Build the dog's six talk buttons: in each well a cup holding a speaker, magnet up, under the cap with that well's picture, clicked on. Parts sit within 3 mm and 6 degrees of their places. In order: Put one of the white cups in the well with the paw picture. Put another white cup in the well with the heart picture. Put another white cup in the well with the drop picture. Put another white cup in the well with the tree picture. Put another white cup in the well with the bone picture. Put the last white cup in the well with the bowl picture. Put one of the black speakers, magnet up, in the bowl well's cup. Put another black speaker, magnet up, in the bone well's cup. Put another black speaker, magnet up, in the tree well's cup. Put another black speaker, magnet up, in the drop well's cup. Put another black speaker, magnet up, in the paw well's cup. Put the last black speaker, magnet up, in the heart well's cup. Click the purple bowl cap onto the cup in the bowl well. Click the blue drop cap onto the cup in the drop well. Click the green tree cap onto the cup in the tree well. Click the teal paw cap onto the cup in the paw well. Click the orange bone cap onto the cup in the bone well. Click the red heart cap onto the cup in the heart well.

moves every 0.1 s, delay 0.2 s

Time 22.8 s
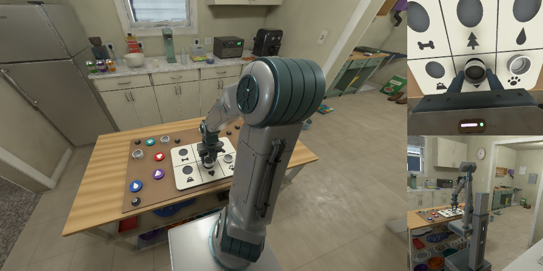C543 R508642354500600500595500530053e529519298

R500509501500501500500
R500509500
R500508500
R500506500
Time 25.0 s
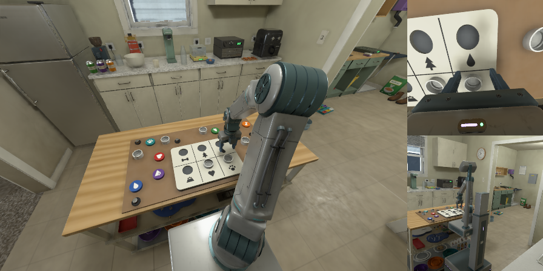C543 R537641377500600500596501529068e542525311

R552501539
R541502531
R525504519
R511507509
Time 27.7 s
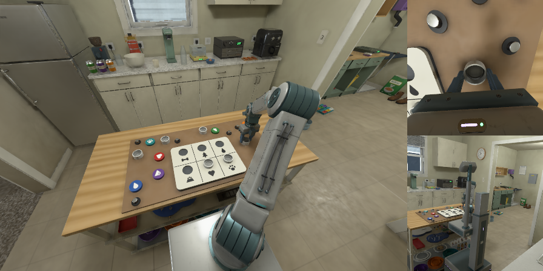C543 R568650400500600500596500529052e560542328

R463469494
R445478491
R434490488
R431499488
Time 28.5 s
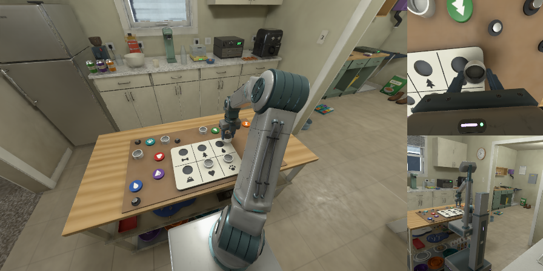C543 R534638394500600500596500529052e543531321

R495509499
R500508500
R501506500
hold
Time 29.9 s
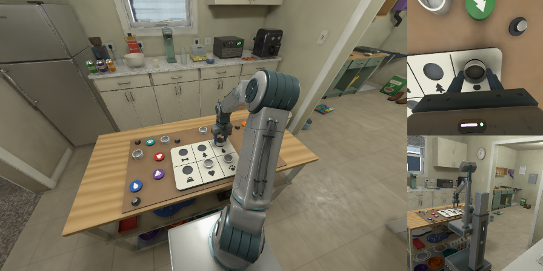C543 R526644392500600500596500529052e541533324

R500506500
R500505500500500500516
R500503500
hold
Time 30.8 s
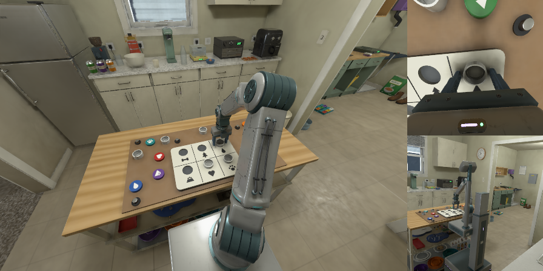C543 R526648392500600500596500529068e541534326

R494480507
R488486515
R477494529
R467498541
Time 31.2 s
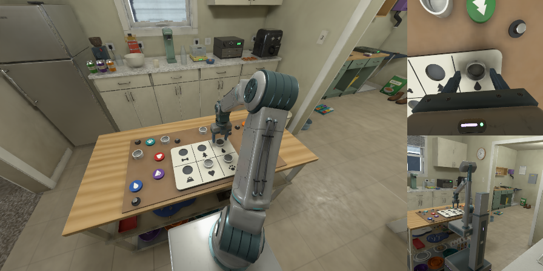C543 R525642394500600500596500529068e540533324

R459501550
R457501552
R462501546
R470502537e484529527
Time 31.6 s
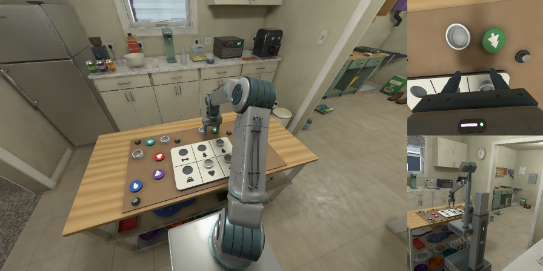C543 R511641411500600499596500529068e535540335

R482505523e491521517
R492507511501500500500e496512509
R497507503
R499505501
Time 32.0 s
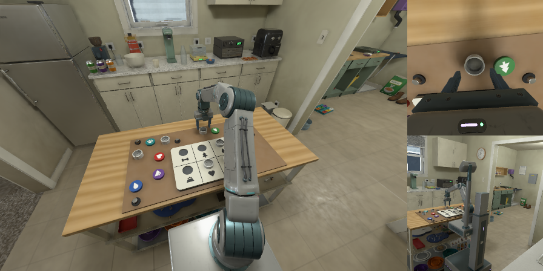C543 R500643424500600499596500529068e528553347

hold
hold
hold
hold
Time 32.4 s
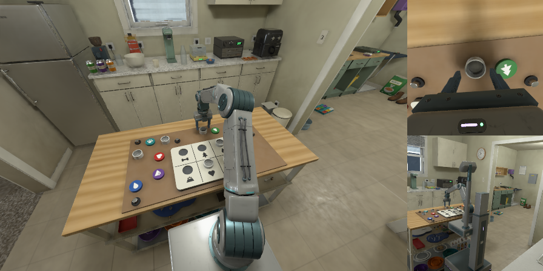C543 R500644424500600500596500529068e528553348

R500504501
R500508503
R500511503
R500511502
R500509500
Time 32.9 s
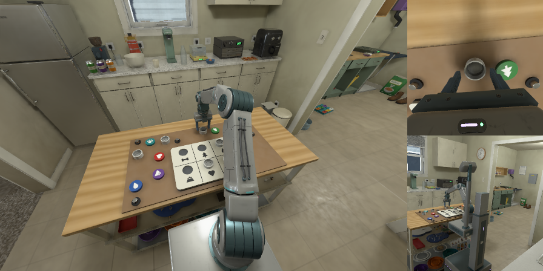C543 R500646425500600500596500529068e528554348

R500507500
hold
hold
R500500500500500500475
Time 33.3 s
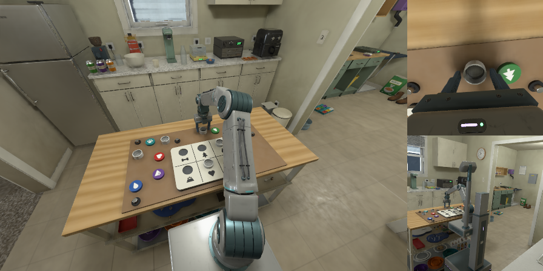C543 R500650425500600500596500529068e527556349

hold
hold
hold
hold
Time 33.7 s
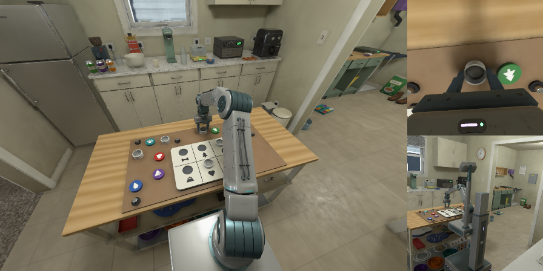C543 R500650425500600500596500529052e527556350

hold
R500490498
R500479493
R499470480
R499469464
R498478447
R497489436
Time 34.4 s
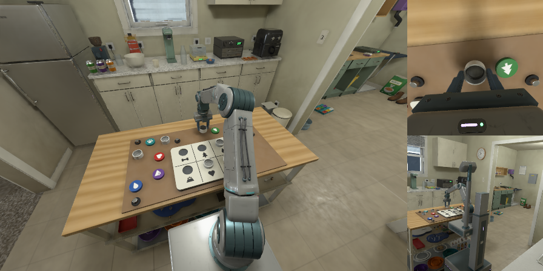C543 R500642420500600500596500529052e528547342

R497498433
R498500438
R498502453
R499503470
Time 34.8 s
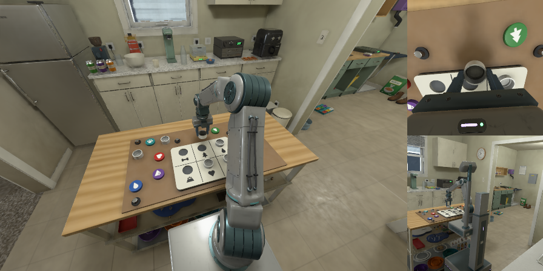C543 R499637399500600501596500529052e529534329

R499507486e503497496
R500509495
R500509499
R500506500
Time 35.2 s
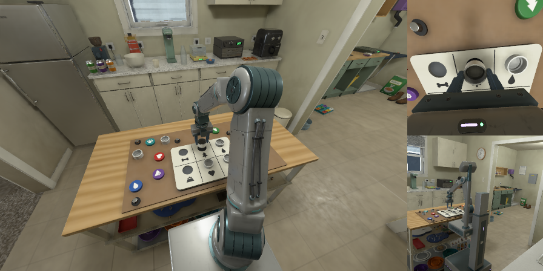C543 R498639384500600500596500529052e529529321

hold
hold
hold
R500504500
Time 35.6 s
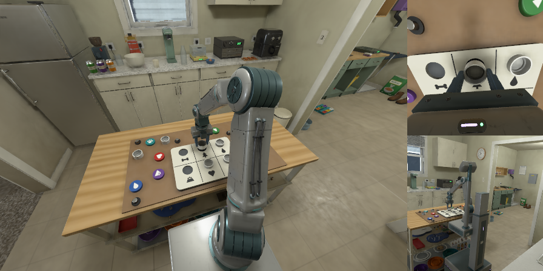C543 R498642384500600500596500529052e529530322

R500508500
R500511499
R500510500
R500509500
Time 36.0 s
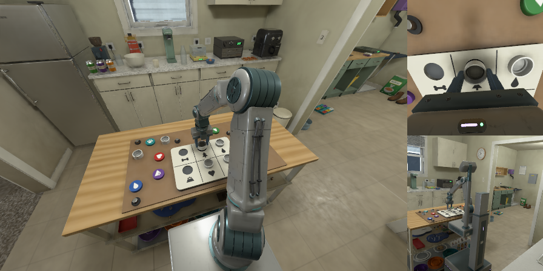C543 R498644384500600500596500529052e529531323

R501508500
R501506500
R500505500500500500515
hold
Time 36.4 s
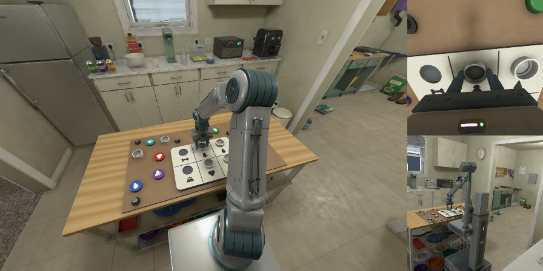C543 R499648384500600500596500529052e529532325

hold
hold
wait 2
R500491500
R499482500
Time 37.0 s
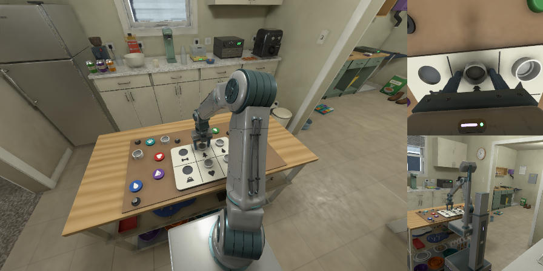C543 R499648384500600500596500529067e529532325

R491480503
R480486506
R460494512
R444498516
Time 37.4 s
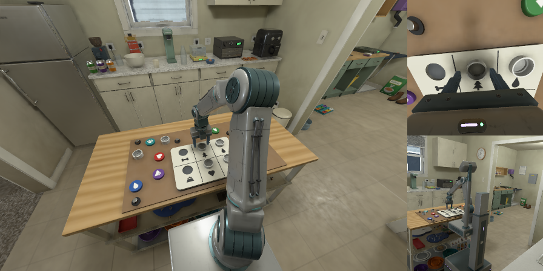C543 R496642385500600500596500529067e528530323

R431500519
R426500520
R424500521
R426501521
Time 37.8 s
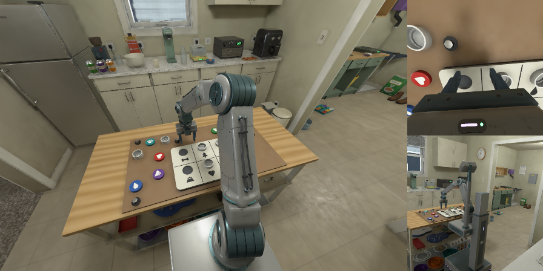C543 R469641392500600499596500529067e515538332

R436502518e464533521
R450502514501500500500
R470504509
R486506504
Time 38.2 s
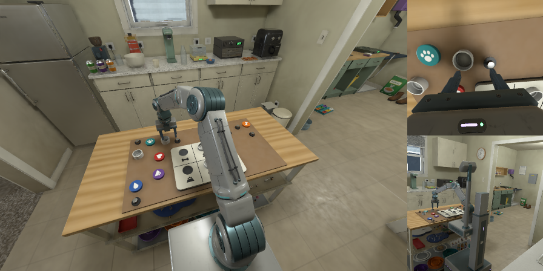C543 R446641399500600499596500529067e503548339

R496507502
R500505501
R500503500
hold
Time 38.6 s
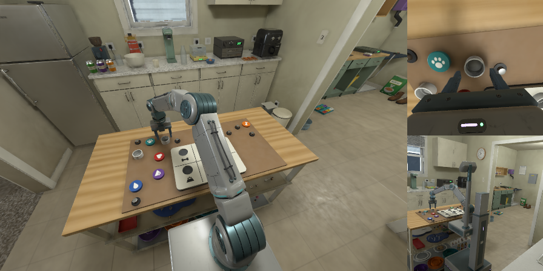C543 R439644401500600500596500529067e497554342

hold
hold
R500504502
R499508503
R499512503
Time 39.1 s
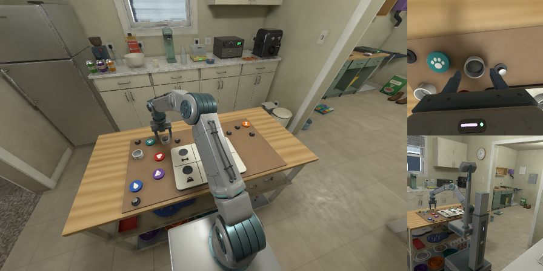C543 R440644401500600500596500529067e497554342

R499512501
R500510500
R500506500
hold
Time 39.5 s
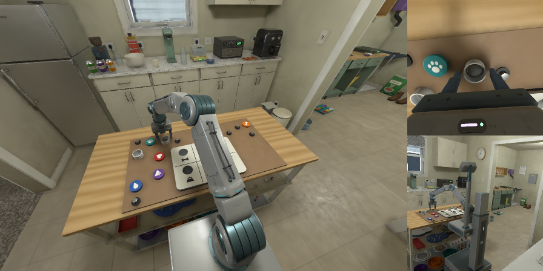C543 R439649401500600500596500529067e496557344

hold
R500500500500500500475
hold
hold
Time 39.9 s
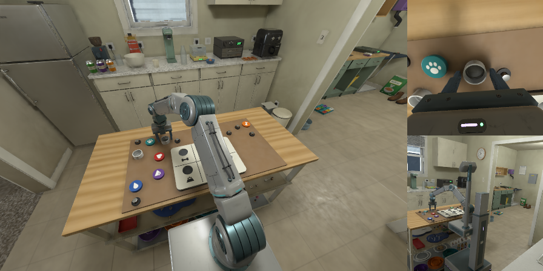C543 R439650402500600500596500529062e496557344

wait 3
R502490499
R505480496
R516470487
R528469477
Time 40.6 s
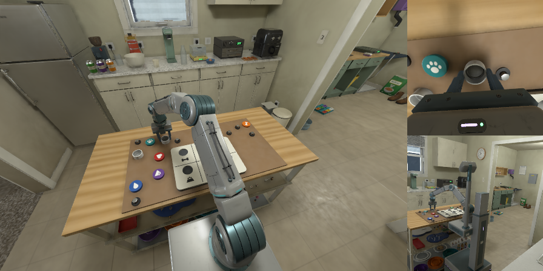C543 R440647401500600500596500529052e496556343

R541477467
R550489460
R552498458
R548500460
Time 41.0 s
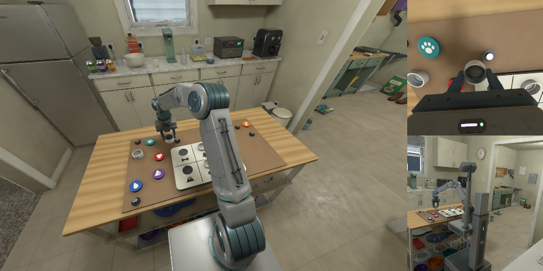C543 R455637389500600501596500529052e508539331

R536502470499500500500
R523504480e515489487
R511507491
R504509498
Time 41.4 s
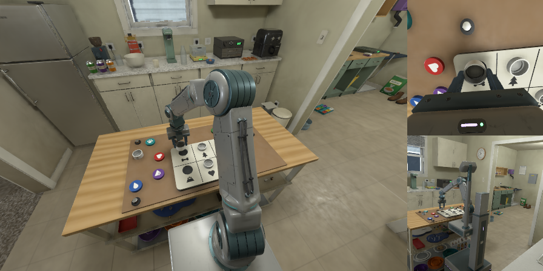C543 R470638377500600500596500529052e516530321

R500508500
R500506500
hold
hold
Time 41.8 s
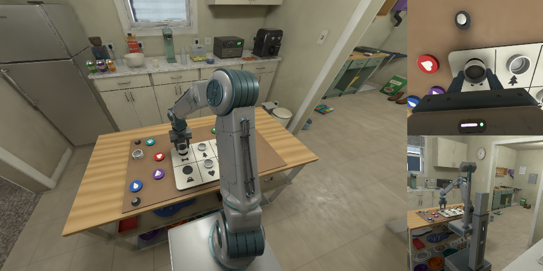C543 R471641376500600500596500529052e517530322

hold
R500504500
R500508499
R500511499
R500510499
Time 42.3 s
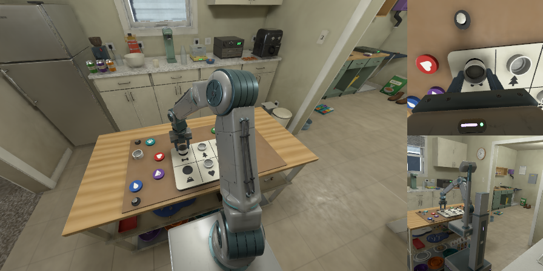C543 R471642376500600500596500529052e517531322

R501509500
R500508500
R500506500
R500505500500500500516
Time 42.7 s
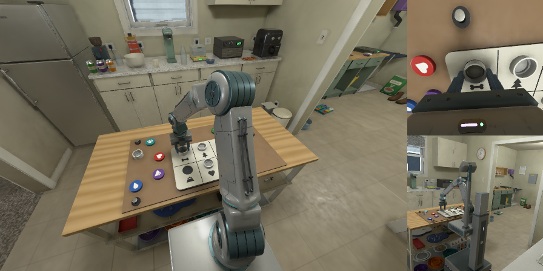C543 R471646376500600500596500529052e516532324

hold
hold
R500500500
hold
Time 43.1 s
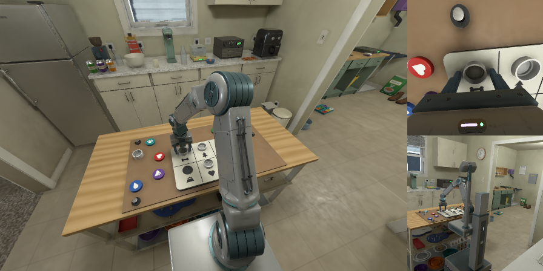C543 R471648376500600500596500529068e516533325

hold
R498490499
R493481499
R479475499
R463479498
R445487497
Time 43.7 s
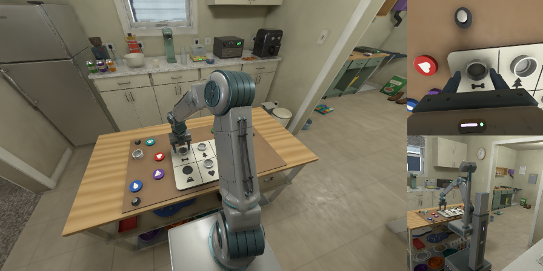C543 R468642375500600500596500529068e515531323

R433495495
R426500495
R425501495
R426500495e457528513
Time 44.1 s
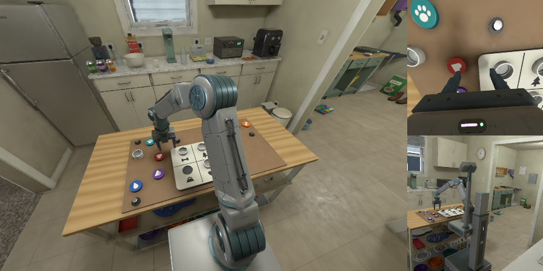C543 R446639374500600500596500529068e507534325

R428500495e457531510
R438501495e460530507
R451504496
R471508498
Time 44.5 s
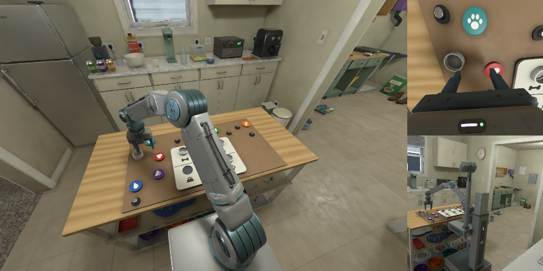C543 R414639371500600500596500529068e485548330

R486512500
R496512500
R499510500
hold
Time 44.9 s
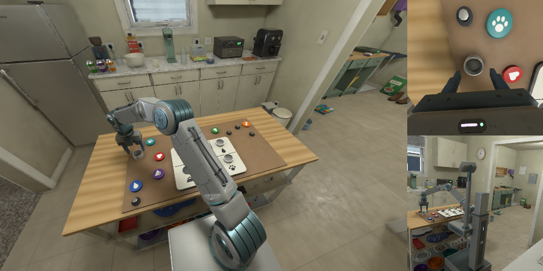C543 R406642371500600500596500529068e479553331

R501502500
hold
hold
hold
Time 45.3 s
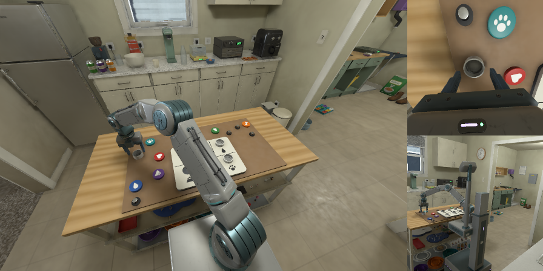C543 R406644371500600500596500529068e478554331

R498499503
R497499505
hold
R499501501
hold
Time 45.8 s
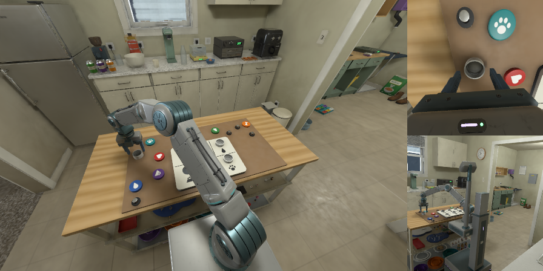C543 R405644372500600500596500529068e478555332

hold
hold
R500503500
R500507500
R500511500
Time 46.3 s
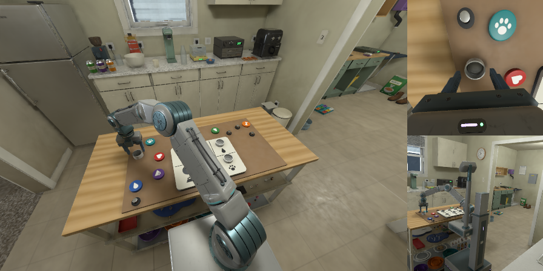C543 R405644372500600500596500529068e478556332

R500512500
R500510500
R500506500
R500503500
